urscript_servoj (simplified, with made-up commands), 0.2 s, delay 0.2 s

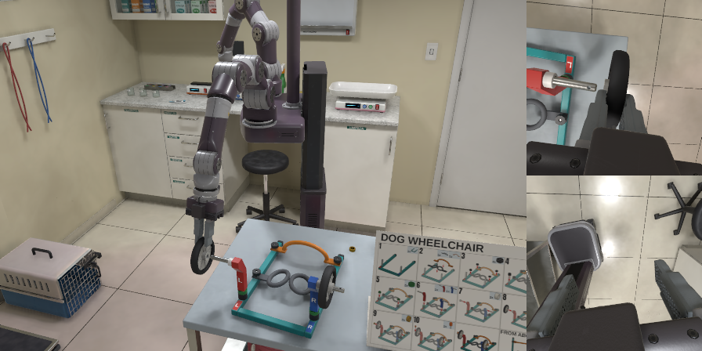R joints 42 1 30 115 0 34 -42, 278 -385 335, 0 0 -100, 0 -100 0, 94. L joints 78 46 28 66 4 25 -9, 175 711 208, 8 25 -97, 95 -31 0, 20. Torso joints 915. Base. Camera -97 1684 898, 9 -89 -44, -100 -9 -2
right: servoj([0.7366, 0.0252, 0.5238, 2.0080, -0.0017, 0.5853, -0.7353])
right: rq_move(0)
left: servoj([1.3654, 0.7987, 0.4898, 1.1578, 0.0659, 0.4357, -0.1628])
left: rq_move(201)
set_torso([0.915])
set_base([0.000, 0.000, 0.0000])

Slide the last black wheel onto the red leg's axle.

right: servoj([0.7375, 0.0252, 0.5239, 2.0080, -0.0009, 0.5852, -0.7368])
left: servoj([1.3865, 0.7969, 0.4908, 1.1589, 0.0762, 0.4383, -0.1915])
left: rq_move(254)
set_base([0.000, 0.000, 0.0001])
